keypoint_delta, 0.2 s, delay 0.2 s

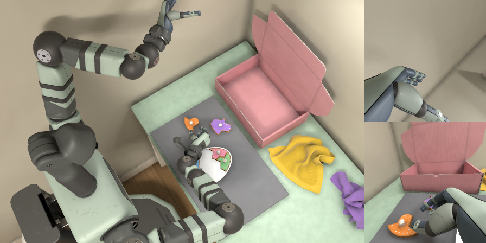R -50 1392 592, -30 58 76, 93 0 36, 13, tips 13 21 105, 13 57 106, 5 36 62, -8 34 55. L -40 827 747, 92 -15 35, 36 6 -93, 81, tips 13 10 103, 18 -89 104, 3 -89 105, -11 -90 102. Camera 1473, -7 91 41, 100 8 0

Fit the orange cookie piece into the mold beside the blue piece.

R495509512495501499504501502t500500500i500500500m500500500r500500499 L500500500500500500500500500
